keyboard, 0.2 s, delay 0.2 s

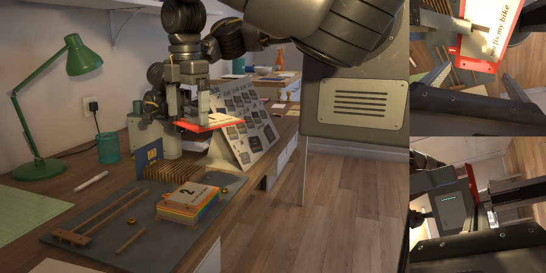R -12 188 792, 63 4 -78, -3 100 3, 5. L -44 163 714, 0 100 0, 62 0 -79, 110. Base. Camera 422, -1 29 96, 100 2 0

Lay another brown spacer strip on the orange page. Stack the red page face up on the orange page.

R> x5
